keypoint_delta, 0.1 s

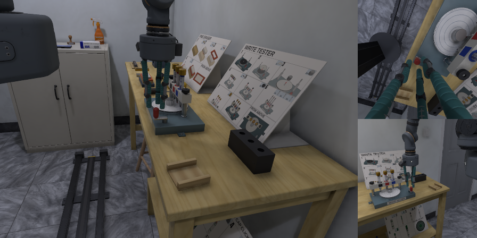R -57 245 646, -1 100 0, 10 0 100, 32. Base. Camera 348, 2 42 91, 100 -6 0

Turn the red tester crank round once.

R500517500499501500499501500 B500500500
